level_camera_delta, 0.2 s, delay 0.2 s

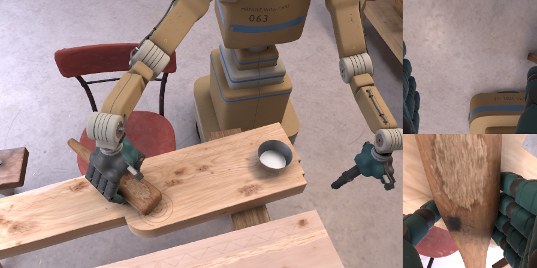R -236 993 550, -1 100 0, -69 -1 -72, 68, tips 0 -50 180, 43 44 184, 14 45 184, -14 45 184, -43 44 184. L 611 1216 676, 0 100 0, -98 0 -19, 156, tips 0 97 180, 43 -93 183, 14 -93 183, -14 -93 183, -43 -93 183. Camera 1699, 1 81 59, 100 -1 0

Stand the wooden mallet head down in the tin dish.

R512476495501512498485t500521497i500490499m500489499r500489499l500490499 L500500500
